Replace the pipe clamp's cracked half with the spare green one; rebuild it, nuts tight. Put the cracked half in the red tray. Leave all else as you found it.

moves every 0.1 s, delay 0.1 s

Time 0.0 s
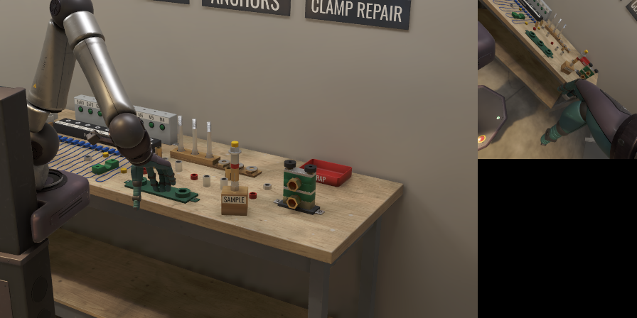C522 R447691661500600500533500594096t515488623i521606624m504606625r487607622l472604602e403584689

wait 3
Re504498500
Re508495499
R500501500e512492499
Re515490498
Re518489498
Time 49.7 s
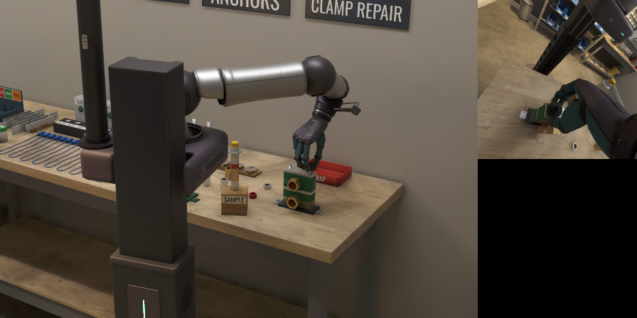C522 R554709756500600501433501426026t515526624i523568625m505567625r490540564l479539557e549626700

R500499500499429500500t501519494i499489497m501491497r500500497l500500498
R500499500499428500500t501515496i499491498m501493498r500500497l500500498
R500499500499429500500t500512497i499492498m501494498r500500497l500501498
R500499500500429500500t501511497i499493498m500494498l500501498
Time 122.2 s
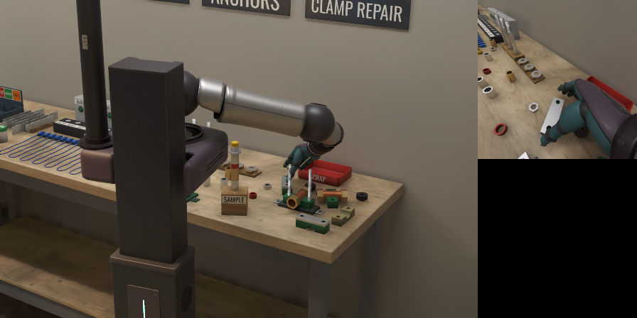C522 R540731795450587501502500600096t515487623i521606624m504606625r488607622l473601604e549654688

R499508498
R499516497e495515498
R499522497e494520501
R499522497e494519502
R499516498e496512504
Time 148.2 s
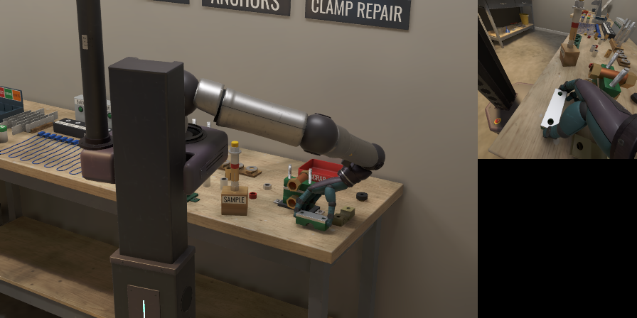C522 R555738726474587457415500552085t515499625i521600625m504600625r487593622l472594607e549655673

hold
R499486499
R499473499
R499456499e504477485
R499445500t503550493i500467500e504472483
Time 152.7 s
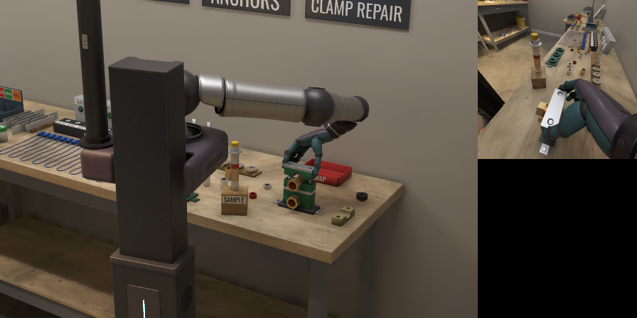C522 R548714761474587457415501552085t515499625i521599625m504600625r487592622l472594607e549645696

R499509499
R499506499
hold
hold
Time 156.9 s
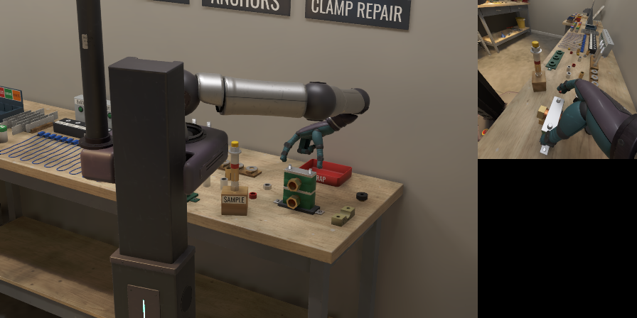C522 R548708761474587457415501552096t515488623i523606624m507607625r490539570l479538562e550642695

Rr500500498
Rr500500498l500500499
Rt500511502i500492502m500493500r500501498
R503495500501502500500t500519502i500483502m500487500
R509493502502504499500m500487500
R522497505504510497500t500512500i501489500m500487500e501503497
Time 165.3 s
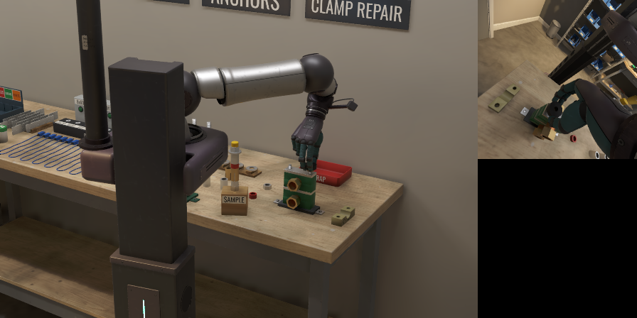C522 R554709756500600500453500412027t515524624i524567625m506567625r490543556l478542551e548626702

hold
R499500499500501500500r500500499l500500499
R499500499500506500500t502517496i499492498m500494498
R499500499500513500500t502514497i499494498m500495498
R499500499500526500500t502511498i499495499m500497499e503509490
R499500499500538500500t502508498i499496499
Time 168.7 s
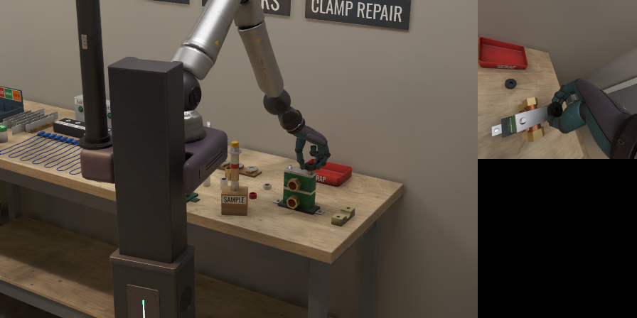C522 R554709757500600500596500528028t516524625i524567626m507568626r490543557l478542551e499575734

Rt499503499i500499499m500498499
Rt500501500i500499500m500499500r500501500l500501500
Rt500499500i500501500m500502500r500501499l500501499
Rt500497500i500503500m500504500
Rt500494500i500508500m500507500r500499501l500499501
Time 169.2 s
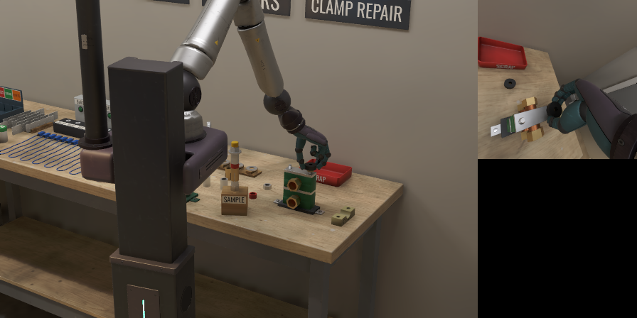C522 R554709756500600500596500528031t516523625i524568626m507569626r490543557l478542551e499575734

R499501500500499500500t499492500i499511500m500508500l500498504
R499500500t499495500i500507500m499505500r500497504l500499503
Rt499498500i500502500r500498506l501498503
Rl501498503
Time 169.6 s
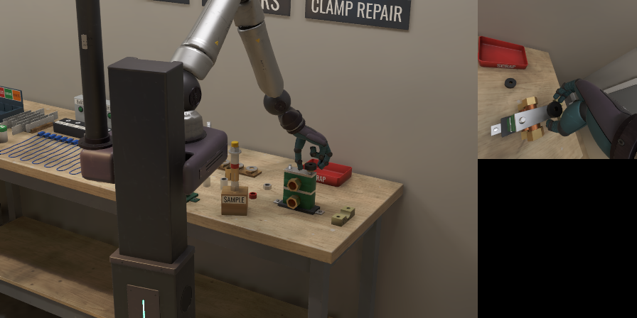C522 R554709756500600500596500528047t515516625i524578626m506577626r490540561l478540555e500575734

Rt500501500r500500504l501499503
hold
Rr500500502l500500502
hold
Rl500500501
Rl500501501
hold
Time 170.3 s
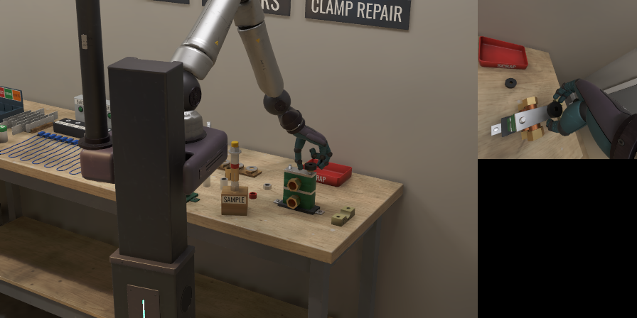C522 R554709757500600500596500529046t515516625i524578626m506577626r490540566l478539560e500575734

hold
hold
hold
R500500499
R501500498
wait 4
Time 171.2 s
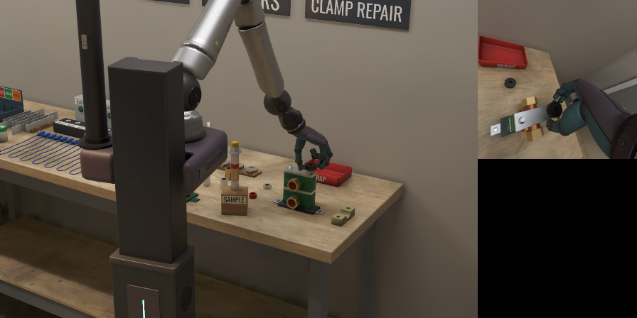C522 R554709756500600500596500529046t515516625i524578626m506577626r490540566l478539560e500575734

R504501503
R508501507
R510501512
R511501516
R514500517
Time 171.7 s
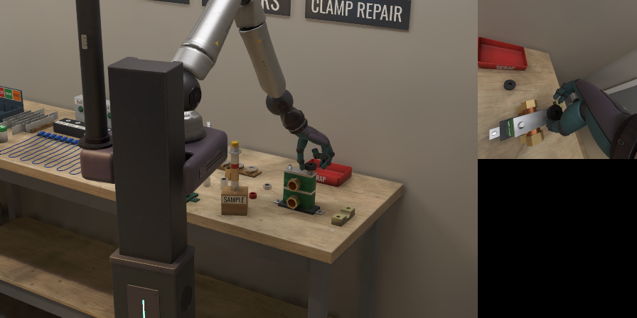C522 R557710759500600500596500529049t515514625i524578626m506577626r490540566l478539560e499577736

R519500515
R524499507t501508500
R526499497t499510499
R522499486t497510499
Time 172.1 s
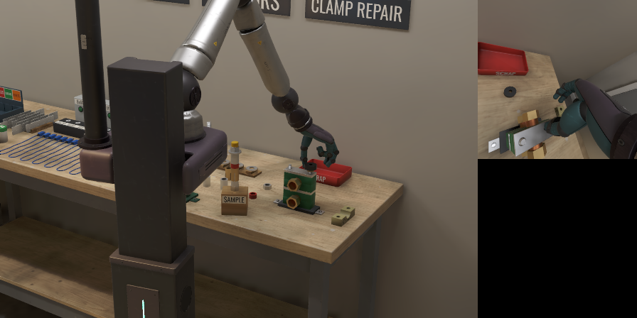C522 R561710763500600500596500529052t518510625i524578626m506577626r490540566l478539560e499579738

R516500478t494508499
R504500473t492503499
R493501474t491498500
R482501480t493494500
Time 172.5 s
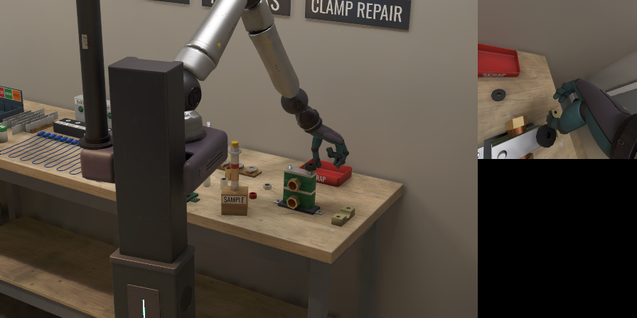C522 R567710758500600500596500528036t516526623i524578626m506577626r490540566l478539560e506578732

R476501489t496491501
R476500501t499492501
R478501511t501492501
R485501519t504493501
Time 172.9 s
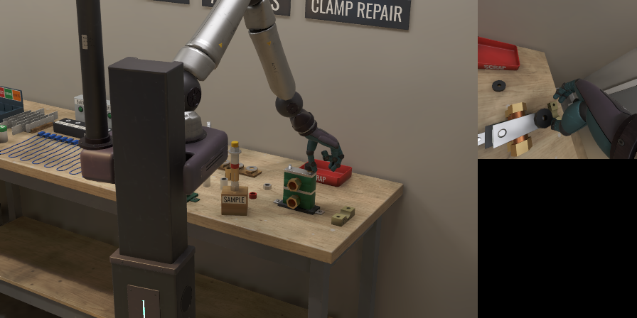C522 R561710755500600500596500529043t508519624i524577626m506577626r490540566l478539560e504576732

R493500524t508495501
R505500523t510499501
R515499519t511505501
R523499509t508509500
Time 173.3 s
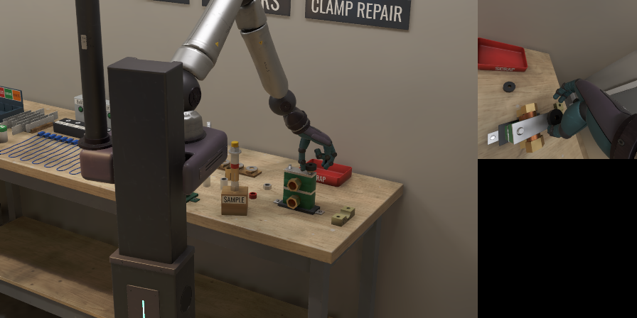C522 R558710760500600500596500529056t511507624i524577626m506577626r490540566l478539560e500578736

R525499498t504512500
R522499487t500512499
R516499479t496511499
R505499474
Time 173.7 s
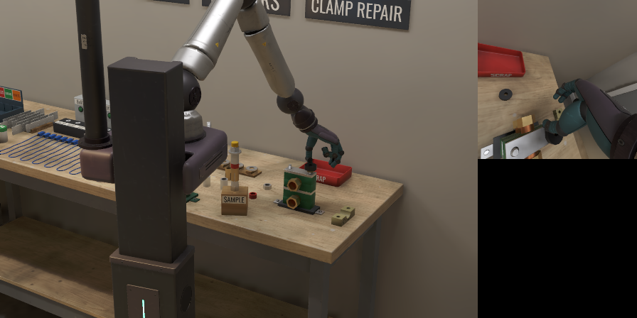C522 R565710762500600500596500528044t524518624i524578626m506577626r490540566l478539560e503580736

R494500474t491501500
R483501479t491496501
R476502489t492491501
R474502500t495488502
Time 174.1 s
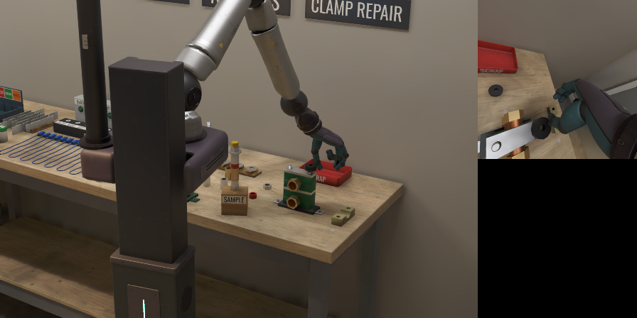C522 R565710755500600500596500528034t516528623i524577626m506577626r490540566l478539560e507577731

R476501511t499487502
R484501519t503489501
R494500524t507493501
R505500523t510498501
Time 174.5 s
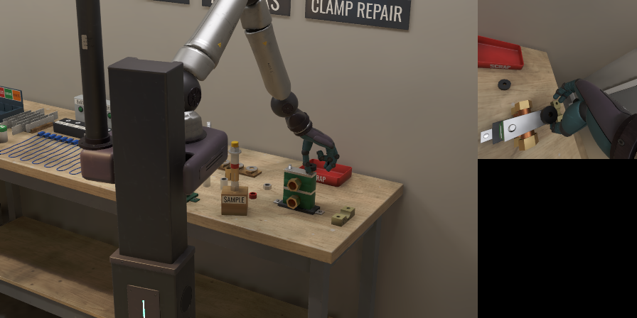C522 R558710757500600500596500529051t506511624i524577626m506577626r490540566l478539560e502577735

R515499518t511504501
R522499509t509509500
R525499499t505512500
R522499487t500513499
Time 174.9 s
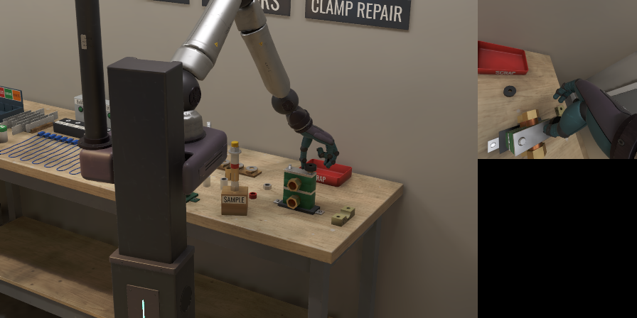C522 R561711763500600500596500529056t519506625i524577626m506577626r490540566l478539560e500580738

R516499479t496511499
R506500474t493508499
R494501474t491501500
R484501479t490496501
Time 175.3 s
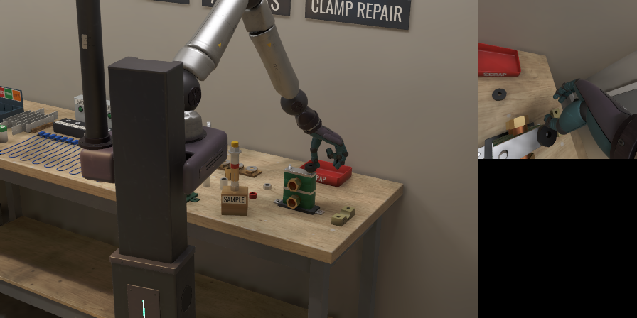C522 R567710758500600500596500528036t522526623i524578626m506577626r490540566l478539560e507578732

R476502488t492491501
R474501501t495489501
R476501511t499488501
R484501519t502489501
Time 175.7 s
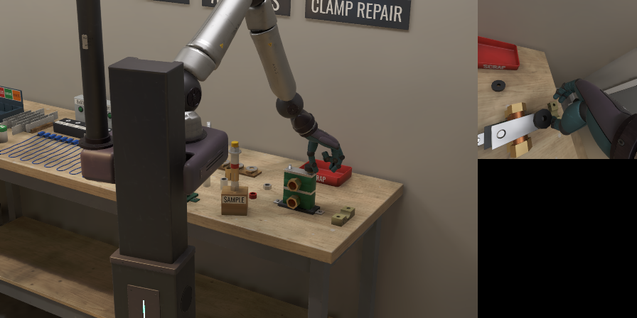C522 R562710754500600500596500528039t510523623i524577626m506577626r490540566l478539560e507577731

R493500524t507493502
R505500523t510498502
R515499519t511504501
R522499509t510509501
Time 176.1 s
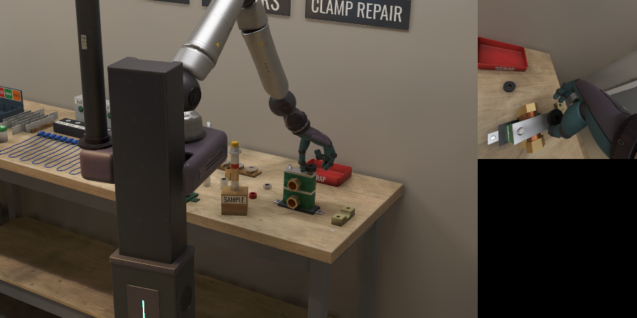C522 R558711760500600500596500529057t509505624i524577626m506577626r490540566l478539560e501578736

R525499498t506512500
R522499487t501513499
R516499479t496512499
R505500474t494508499
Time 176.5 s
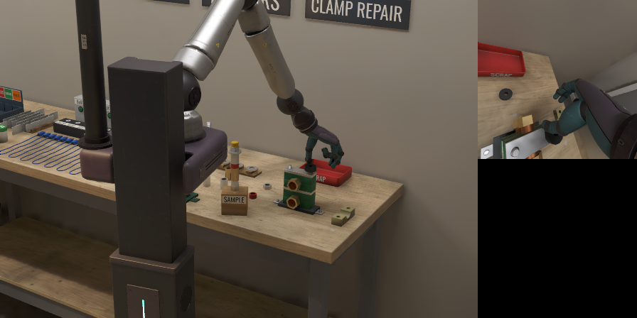C522 R565711762500600500596500529045t525517624i524577626m506577626r490540566l478539560e504580735

R494500474t491502500
R483501480t490497500e511492483
R477502488t491491501e503494491
R474502500t494488501
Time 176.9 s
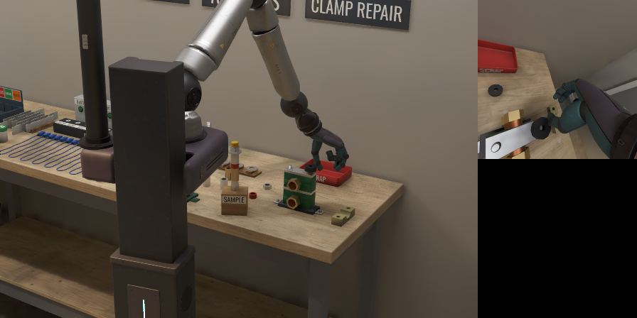C522 R565711755500600500596500528034t515528622i524577626m506577626r490540566l478539560e508577730

R476501511t498486502
R484501519t502488501
R492500524t507492501
R496500524t510498501
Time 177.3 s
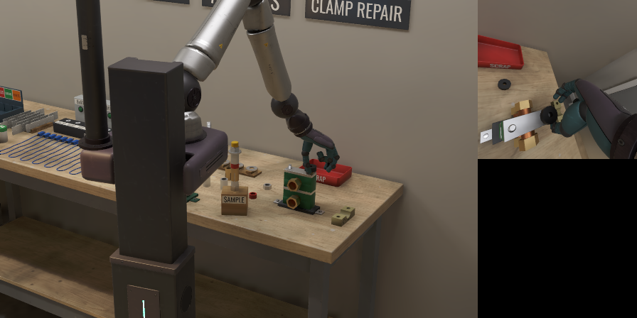C522 R559711756500600500596500529049t505513624i524577626m506577626r490540566l478539560e505577732

R496499520t511504501
R492498508t508507501
R488498493t502506500
R489497482t499504500
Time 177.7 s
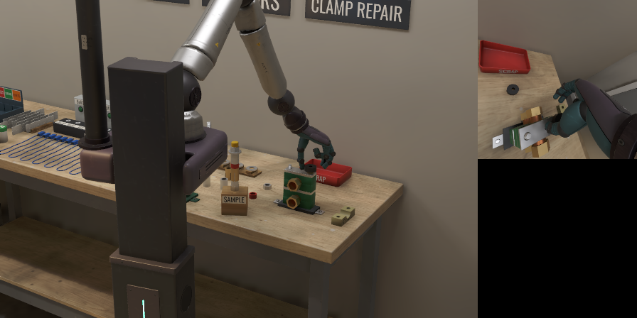C522 R556711763500600500596500529050t517513625i524577626m506577626r490540566l478539560e499578737

R493497476t498503500
R497498481
hold
R500499495
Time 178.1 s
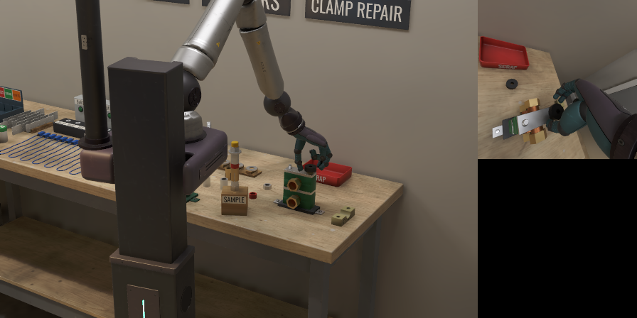C522 R554710757500600500596500529046t515516625i524577626m506577626r490540566l478539560e502576733

hold
R500499499
hold
Rt500506500i500494500m500493500
Rt500512500i500488500m500487500
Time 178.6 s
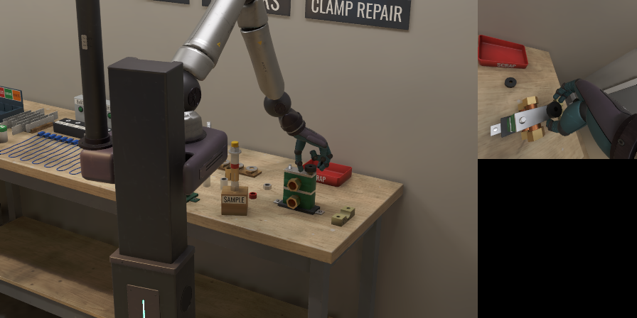C522 R554710756500600500596500529046t515516625i524577626m506577626r490540566l478539560e503576732

Rt500512500i500487500m500488500
R500500499500501500500t500505500i500494500
R500500499500502500500t500509498i499495499m500494498
R499500499500507500500t502528491i498487496m499487494r500501498l501500498
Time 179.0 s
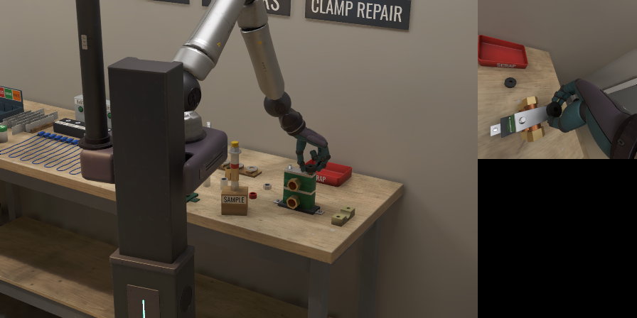C522 R555710756500600500596500528029t515523625i524568626m506567627r490540566l478539560e503576732

R499500498500512500500t505542481i497480492m499480489r500500497
R499500498500516500500t505542481i497479492m499479490l501500497
R500500498500518500500t506542480i496477491m500479490r500500497
R501499500500519500500t505535485i497480493m500483493r500500497l501500497e453518534
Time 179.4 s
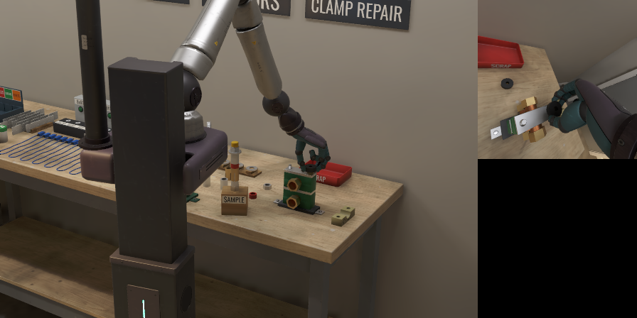C522 R554711756500600500599500516024t514526624i525567625m505565625r491540563l479539557e493578740

R501498501501519499500t504529489i497483495m500486495r500500497e475510518
R501499501501518499500t504527491i497484496m500487496r500500497l500500498e498502502
R501499500501525499500i497485496r499500497l500500498e524495487
R501499499500537500500t507528491m500487495l500500498
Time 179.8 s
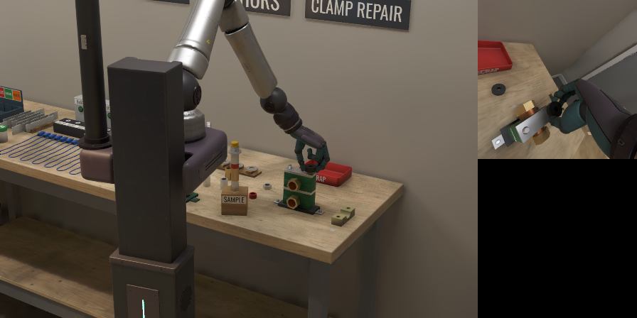C522 R554710756501600500600499498025t512525624i525566626m505565625r491540560l479539554e487581744

R501499499500550501500i497487496r500501498l500501498
R500499499500561502500t508526492i497489496m500490496
R499499499500567502500t509524493i498491497m500492496l500501499e533521498
R498500499500571502500t509521494i499492497m501493497r499501499l500501499e538527497
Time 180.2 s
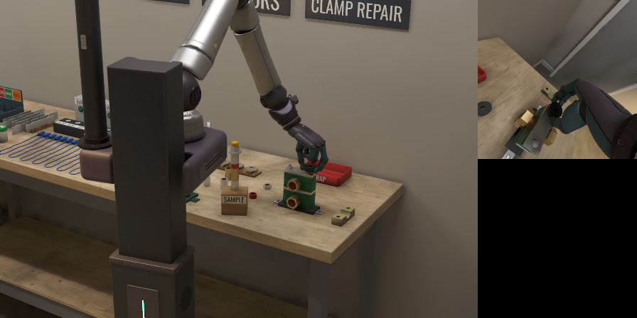C522 R555710756502600500584499446025t511524625i524565625m505564625r491541557l479540552e500582740

R498500500500572502500e551532488
R499500500501573501500t509527492i498489497m500490496r499502499l500501499e565536475
R500499500501573501500t509535487i497482495m499484494e572540464
R501499500500573501500t509542481i496478492m499480491e572544455
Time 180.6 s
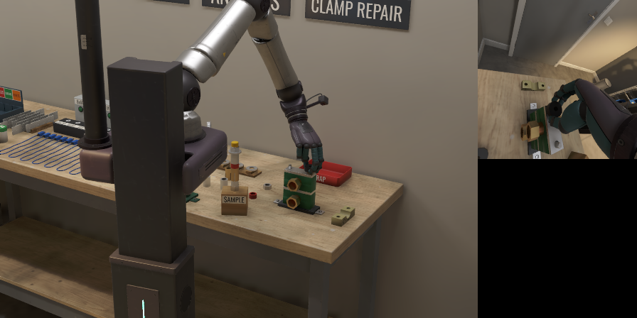C522 R554711756501600500522500403025t515526624i525567626m506565625r490542556l478542551e517592735

R502499499500573501500i496476491e569547448
R503499498500573501500t507539482m500481492e564548441
R503499498500573500500t505537484i496477492m500483493e557546434
R503499497500574500500t505534487i497480493m500485494e550543426
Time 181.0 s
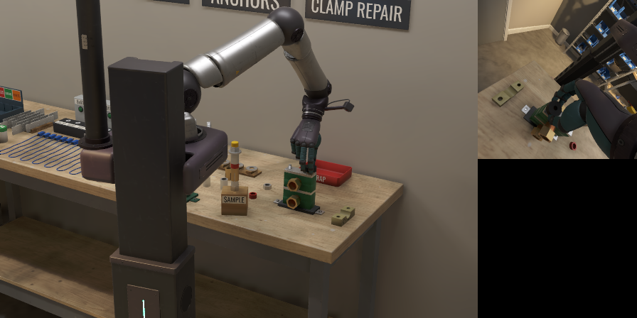C522 R554711757500600500447500415024t517526624i524568626m505564625r490543556l478542551e537606718

R502499497500574500500t504530489i497482494m500487495e543541418
R502499497500574500500t504528491i498483495m500488496e536542411
R502499497500574500500t504526491i498485495m501490496e527539407
R502499497500574500500t504525492e517531408
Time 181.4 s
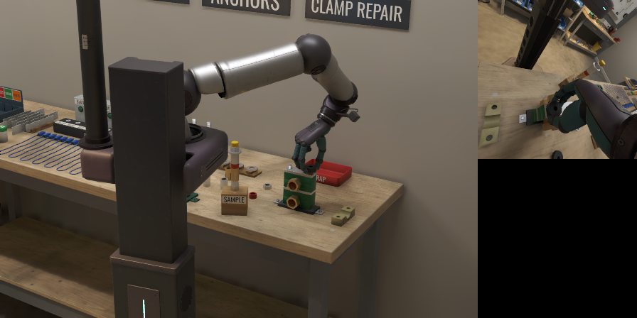C522 R554711757500600500403500477025t516525625i524567626m505564625r490543556l478542551e550618693

R502499497501574500500t504524493i498487496m500491497e508518414
R501499496501574500500t505525492i497486496m500490496e500507418
R501499497501573500500t506529490i497484495m500488495e494495427
R500499497501573500500t506531489i497483495m500487495
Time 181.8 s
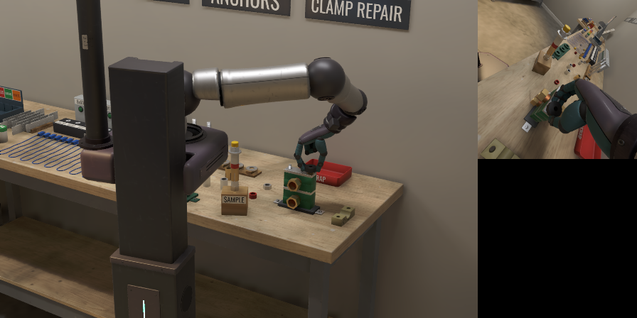C522 R554711757501600499411501545025t514525624i524567625m506565625r490543556l478542551e552622673

R500499497501572500500t507534487i497481494m500485494
R499499497501566500500t507535486
R499499497501558500500i497480493
R498499497501545500500t506534487m499485494
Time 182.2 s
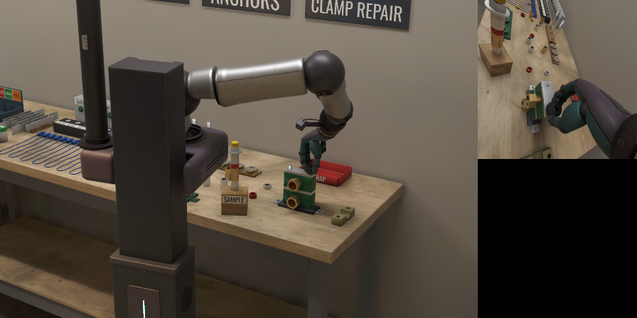C522 R555711757500600499475501597025t515526624i525567625m507565625r490543556l478542551e547607662

R498498497501532500500
R499498498501519500500t511532488i496483494m499485494
R500498498t514529490i496485495m499486495
Rt515527491i496486496m499487495
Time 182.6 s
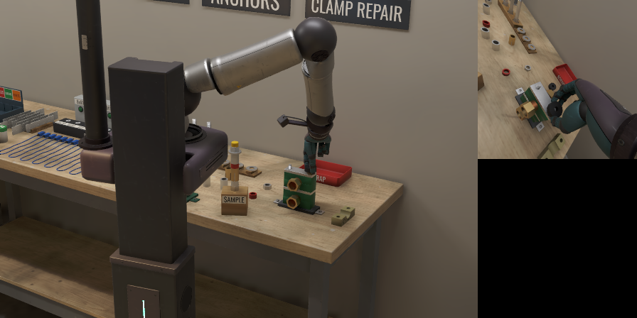C522 R554711757500600500507500600024t509526624i525565625m506566626r490543556l478542551e544596669

Rt515526492i497487496
Rt514525492m500488495
Rt514524493m500489496
Rt510517496i498490497m500492497
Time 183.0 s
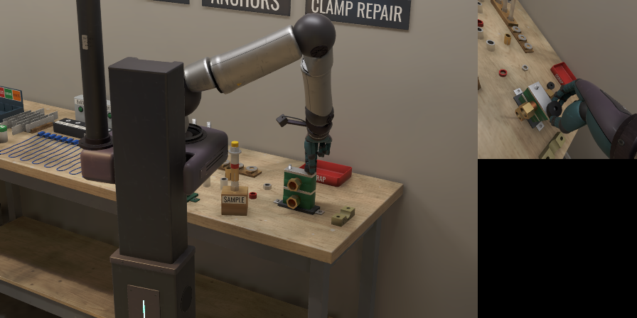C522 R555711756500600500510500600025t512526624i525567626m506566626r490543556l478542551e544595669

Rt503505499i499497499m499498499
Rt500499500i500501500m499501500
Rt500497500i500503500m500503500
Rt500495500i500505500m500505500
Rt502489499i499511499m500512499r500498503l500499501
Rt503492500i499508500m500509499r500498506l501498505
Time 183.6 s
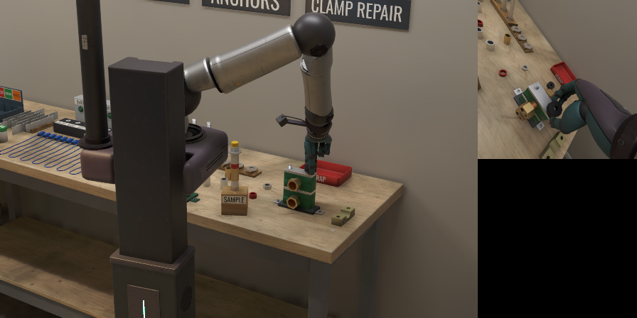C522 R554711756500600500510500599034t511522624i525572626m506571626r490543556l478542551e544594670

Rt503496500i499504500m500505500r500499504l500498504
Rm501500500r500500503l500500504
Rt501501500i500499500r500500502l501499504
Rm500499500l501499504
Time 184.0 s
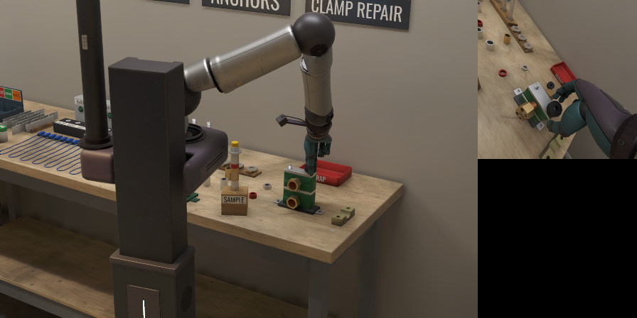C522 R554711756500600500510500599047t514515624i524578626m506578625r490541561l478540555e544594670

Rr500500502
Rr500500502
Rr500500502
Rr500500502
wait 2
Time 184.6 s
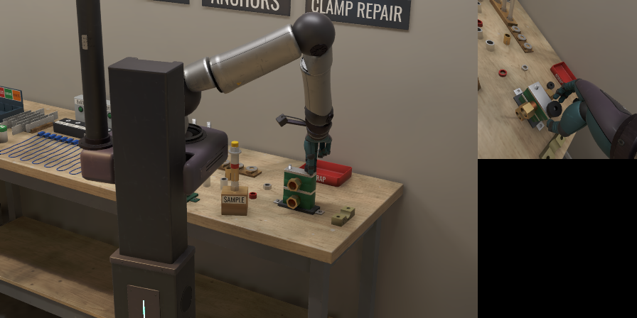C522 R555711756500600500510500599046t515516624i524577626m506577625r490541566l479539559e544594670

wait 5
R498498500
R498489500500496500500
R498479502500490500500
R500476509500476500500
R501480516500462499500
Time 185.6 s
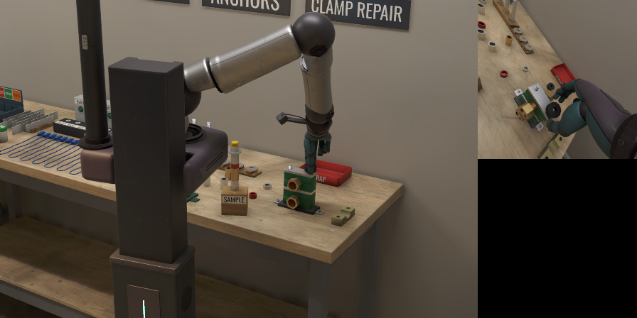C522 R554707757500600500504500600046t515516624i524577626m506577625r490541566l479539559e544596665

R503488522500448500500e522571491
R504496524500438500500e522573518
R503501524501432501500
R501505523501429501500
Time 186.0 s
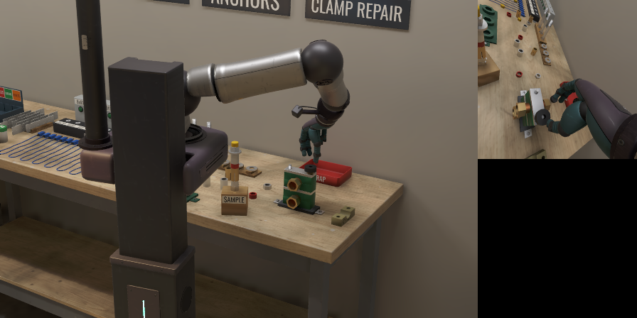C522 R556704764501600499451501587046t515516624i524577626m506577625r490541566l479539559e551617667

R500507521501428501500
R500508519500428501500
R499508518499428501500
R499508517499428500500
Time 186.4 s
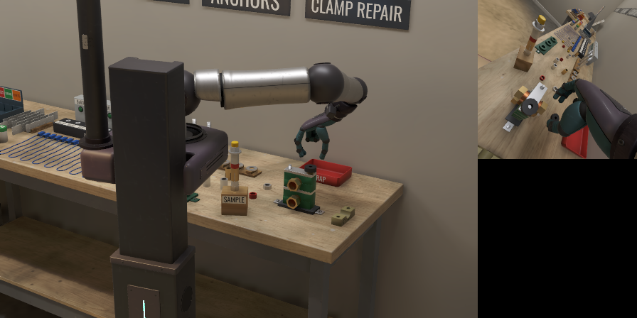C522 R556706770501600501407500537046t515516624i524577626m506577625r490541566l479539559e552628685

R499507517499428500500
R500507517499428500500
R500507517499428500500
R500507517499428499500
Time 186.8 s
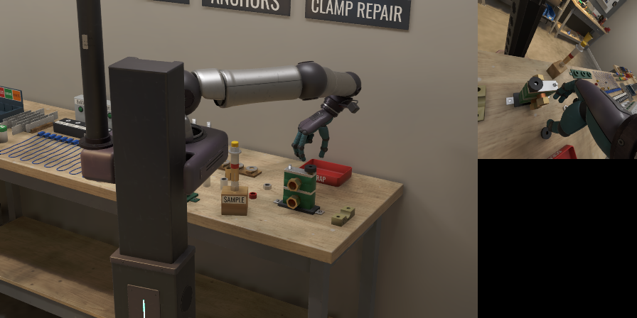C522 R557709776500600501412500452046t515516624i524577626m506577625r490541566l479539559e541634720

R500508517499428499500
R501508517499428499500
R502509517499428499500
R502511517500428498500
